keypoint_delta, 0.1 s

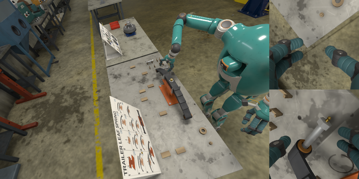R 155 788 878, -29 93 22, 76 37 -54, 75, tips 0 -47 146, 12 45 147, -12 45 147. L 410 610 218, -24 95 -19, 44 28 85, 35, tips 0 27 146, 12 -25 147, -12 -25 147. Base. Camera 864, -13 77 63, 99 17 0

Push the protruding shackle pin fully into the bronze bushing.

R506499507482499478504502498t500500500i500501500m500500500 L500500500502501504498499496t500499500i500501500m500500500 B500500500
